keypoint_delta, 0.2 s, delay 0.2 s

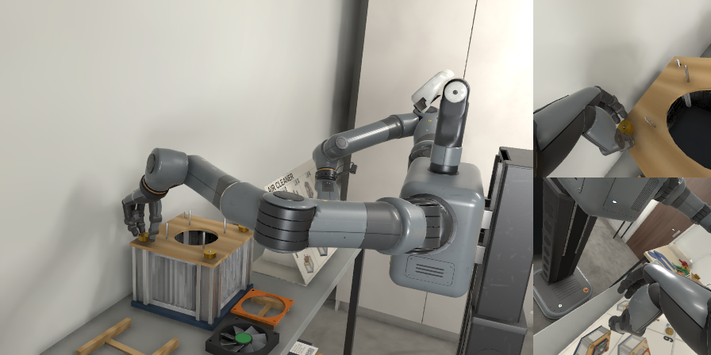R 220 562 1387, 0 100 0, -1 0 -100, 44, tips 17 16 123, 26 77 124, 6 77 124, -13 40 66. L -264 498 1126, 0 100 0, 74 0 -67, 33, tips 18 -22 124, 26 -72 125, 6 -71 125, -13 -41 58. Base. Camera 697, 2 29 96, 100 -6 0

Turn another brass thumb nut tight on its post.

R500500500499500504499500495t499500500i500500500m500500500r500500499 L500501502517501540480501460t499501500i500499500m500499500r500502508 B500500500
